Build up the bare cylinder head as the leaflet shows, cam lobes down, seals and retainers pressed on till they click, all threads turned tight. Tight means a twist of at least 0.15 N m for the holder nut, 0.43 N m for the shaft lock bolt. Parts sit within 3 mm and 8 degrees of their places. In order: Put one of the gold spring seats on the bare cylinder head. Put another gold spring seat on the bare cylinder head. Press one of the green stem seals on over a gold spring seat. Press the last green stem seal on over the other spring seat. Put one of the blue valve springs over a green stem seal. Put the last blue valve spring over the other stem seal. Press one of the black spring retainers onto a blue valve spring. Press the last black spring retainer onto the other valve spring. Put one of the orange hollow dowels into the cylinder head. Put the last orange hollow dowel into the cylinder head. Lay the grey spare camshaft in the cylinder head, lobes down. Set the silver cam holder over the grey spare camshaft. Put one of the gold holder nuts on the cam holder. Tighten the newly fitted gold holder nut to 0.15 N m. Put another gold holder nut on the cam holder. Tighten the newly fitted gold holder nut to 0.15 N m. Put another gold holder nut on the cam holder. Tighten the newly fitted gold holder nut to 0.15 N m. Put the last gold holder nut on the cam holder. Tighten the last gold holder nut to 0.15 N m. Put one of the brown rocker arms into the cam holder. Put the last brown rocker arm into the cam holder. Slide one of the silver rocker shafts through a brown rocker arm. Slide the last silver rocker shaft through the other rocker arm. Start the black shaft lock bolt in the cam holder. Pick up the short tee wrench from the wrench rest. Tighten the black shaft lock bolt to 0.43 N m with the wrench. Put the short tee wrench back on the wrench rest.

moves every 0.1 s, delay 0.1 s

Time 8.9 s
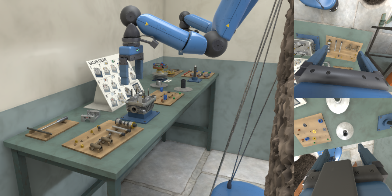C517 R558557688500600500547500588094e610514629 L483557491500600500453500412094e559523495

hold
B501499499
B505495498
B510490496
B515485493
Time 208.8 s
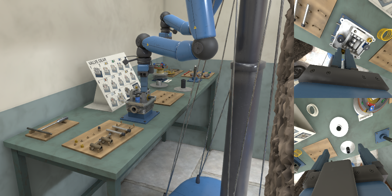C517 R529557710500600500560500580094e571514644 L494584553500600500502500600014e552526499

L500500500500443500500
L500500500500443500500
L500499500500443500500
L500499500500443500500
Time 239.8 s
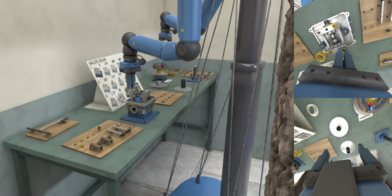C517 R529557710500600500560500580094e571514644 L477583563500600500411500454009e538529512

L505501500500554500500
L505501499500554500500
L505501498500555500500
L504501498500555500500
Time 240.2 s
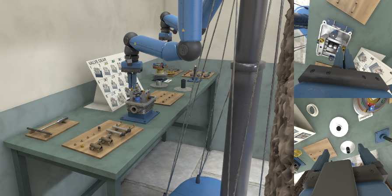C517 R529557710500600500560500580094e571514644 L479583563500600500406500534009e539529511

L504501497500555500500
L503501496500555500500
L502501496500555500500
L501501495500555500500
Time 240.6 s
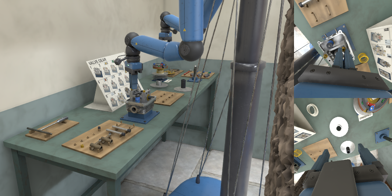C517 R529557710500600500560500580094e571514644 L480583561500600500473500596009e541529509

L500501495500555500500
L500501495500551500500
L500501497500532500500
hold
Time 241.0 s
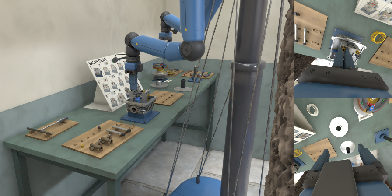C517 R529557710500600500560500580094e571514644 L480583560500600500537500593009e542529509

hold
hold
L500501500500500500510
L500501500500500500505
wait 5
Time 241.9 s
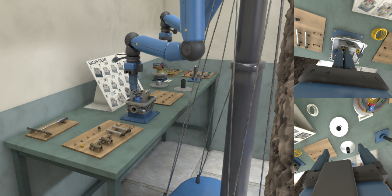C517 R529557710500600500560500580094e571514644 L480583560500600500541500591009e542529509

hold
L500500500
hold
L498500501500487500500
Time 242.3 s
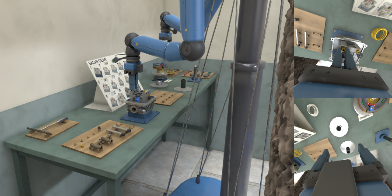C517 R529557710500600500560500580094e571514644 L480584560500600500541500591014e542529509

L494501502500464500500
L493501502500449500500
L496500502500444500500
L499500501500443500500
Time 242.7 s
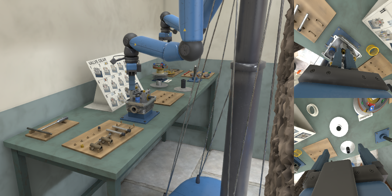C517 R529557710500600500560500580094e571514644 L478584560500600500484500599014e541529510

L500500500500443500500
L501500499500443500500
L501499500500443500500
L500499500500444500500
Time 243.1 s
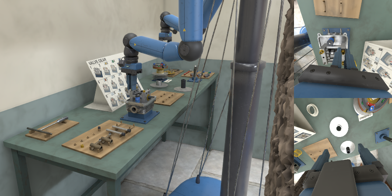C517 R529557710500600500560500580094e571514644 L478584560500600500414500551014e540529510

L499500500500444500500
L500500500500443500500
L500500500500443500500
L500500500500443500500
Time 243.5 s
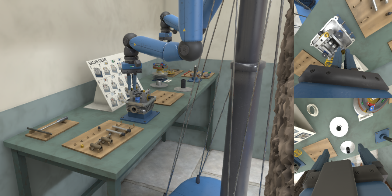C517 R529557710500600500560500580094e571514644 L478584561500600500406500467014e540529510

L500500500500443500500
L501500499500444500500
L501500499501444500500
L500499500501443500500
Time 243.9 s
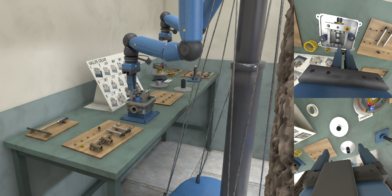C517 R529557710500600500560500580094e571514644 L478584560500600500464500407014e540529510

L500499500500443500500
L500500500500443500500
L500500500500443500500
L500500500500443500500
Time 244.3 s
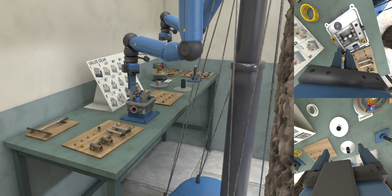C517 R529557710500600500560500580094e571514644 L478584560500600500549500413014e540529510

L500500500500443500500
L500500500500443500500
L500499500500444500500
L500499500500457500500
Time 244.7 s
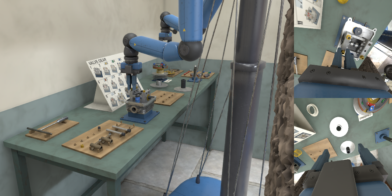C517 R529557710500600500560500580094e571514644 L478584561500600500598500481014e540529510

L500500500500479500500
hold
hold
hold
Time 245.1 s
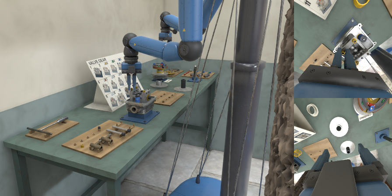C517 R529557710500600500560500580094e571514644 L478584561500600500599500510014e540529510

L500500500500500500486
hold
hold
hold
L500500499500514500500
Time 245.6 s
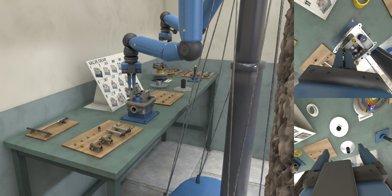C517 R529557710500600500560500580094e571514644 L478584561500600500599500511009e540529510

L500500499500537500500
L500500499500551500500
L500500500500556500500
L500500500500557500500
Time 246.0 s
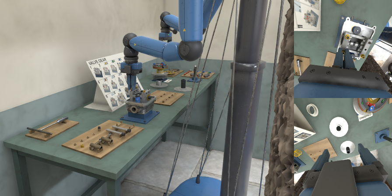C517 R529557710500600500560500580094e571514644 L478584561500600500589500454009e540529510

L500500500500557500500
L500500500500557500500
L500500500500557500500
L500500500500556500500
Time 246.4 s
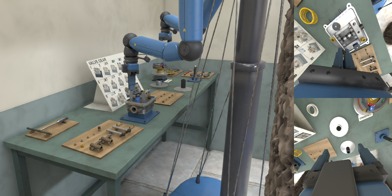C517 R529557710500600500560500580094e571514644 L478584561500600500522500402009e540529510

L500500500500557500500
L500500500500557500500
L500500500500557500500
L500500500500557500500
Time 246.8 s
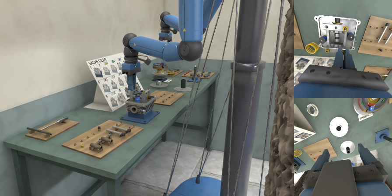C517 R529557710500600500560500580094e571514644 L478584561500600500439500421009e540529510

L500500500500557500500
L500500500500557500500
L500500500500556500500
L500500500500556500500
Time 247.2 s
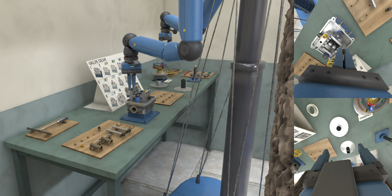C517 R529557710500600500560500580094e571514644 L478584561500600500400500496009e540529510

L500500500500557500500
L501500500500557500500
L501500500500557500500
L501500500500557500500
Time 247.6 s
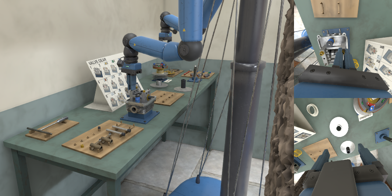C517 R529557710500600500560500580094e571514644 L478584561500600500432500574009e540529510

L501500500501557500500
L501500500501557500500
L501500500500557500500
L501500500500543500500
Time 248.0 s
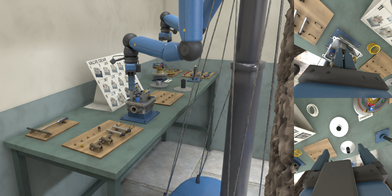C517 R529557710500600500560500580094e571514644 L478584561500600500513500599009e540529510

L501499500500520500500
L501499500500505500500
hold
hold
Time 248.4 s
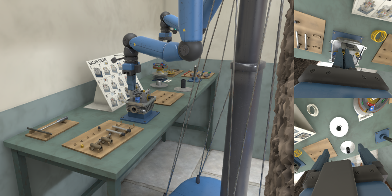C517 R529557710500600500560500580094e571514644 L478584561500600500541500591009e540529510

L501499500500500500510
L501499500500500500505
hold
hold
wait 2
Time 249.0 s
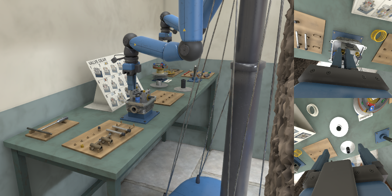C517 R529557710500600500560500580094e571514644 L478584561500600500541500591014e540529510

L499500500500487500500
L499500500500464500500
L500500499500448500500
L500500499500443500500
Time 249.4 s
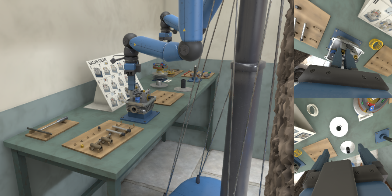C517 R529557710500600500560500580094e571514644 L478584561500600500506500600014e540529510

L500500500500443500500
L500500500500443500500
L500500500500443500500
L500500500500443500500
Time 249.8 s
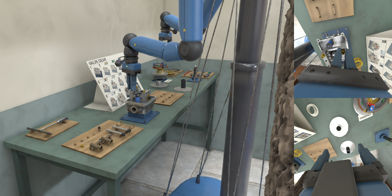C517 R529557710500600500560500580094e571514644 L478584560500600500427500568014e540529510

L500499500500444500500
L500499500500444500500
L500500500500443500500
L501500500500443500500
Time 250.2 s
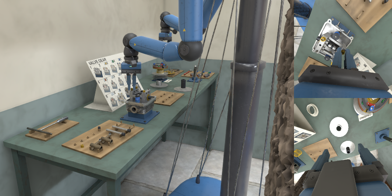C517 R529557710500600500560500580094e571514644 L478584561500600500401500489014e540529510

L501500500500443500500
L500500500500443500500
L500500500500444500500
L500499500500443500500
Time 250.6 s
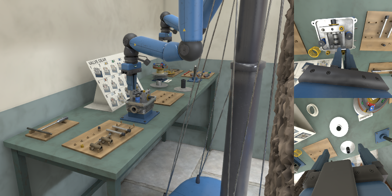C517 R529557710500600500560500580094e571514644 L478584561500600500445500417014e540529510

L500499499501443500500
L500500500501443500500
L500500500500443500500
L500500500500444500500
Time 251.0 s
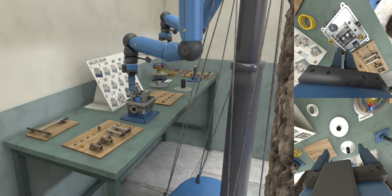C517 R529557710500600500560500580094e571514644 L478584561500600500529500404014e540529510

L500500500500444500500
L500500500500443500500
L500499500500443500500
L500499500500443500500
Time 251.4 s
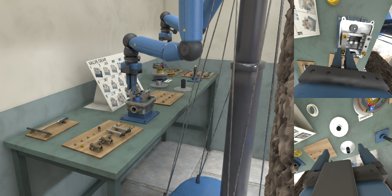C517 R529557710500600500560500580094e571514644 L478584561500600500592500460014e540529510

L500500500500456500500
L501500499500479500500
hold
L500500500
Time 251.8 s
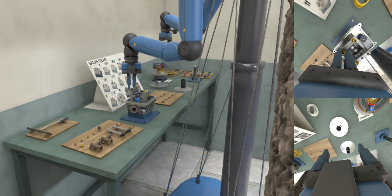C517 R529557710500600500560500580094e571514644 L478584560500600500599500511014e540529510

hold
L500500500500501500486
hold
hold
hold
